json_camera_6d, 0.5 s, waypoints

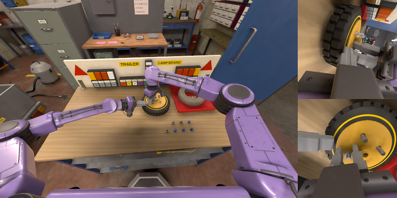R 18 15 651, 0 67 74, 62 -58 53, 26. L -31 28 650, 85 -5 53, 33 -74 -59, 0. Base. Head -1 48. Camera 569, 0 -67 -74
{"right": {"position": [0.018, 0.015, 0.651], "rotation": [-0.781, -0.461, 0.421, 0.625, -0.578, 0.525], "gripper": 0.026}, "left": {"position": [-0.031, 0.028, 0.650], "rotation": [-0.418, -0.675, 0.608, 0.330, -0.737, -0.590], "gripper": 0.000}, "base": [0.000, 0.000, 0.000], "head": [-0.014, 0.839]}

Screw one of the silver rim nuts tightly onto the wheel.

{"right": {"position": [0.018, 0.019, 0.648], "rotation": [-0.873, 0.364, -0.324, -0.487, -0.647, 0.587], "gripper": 0.022}, "left": {"position": [-0.031, 0.032, 0.655], "rotation": [-0.414, -0.674, 0.612, 0.342, -0.738, -0.582], "gripper": 0.000}, "base": [0.000, 0.000, 0.000], "head": [-0.014, 0.839]}
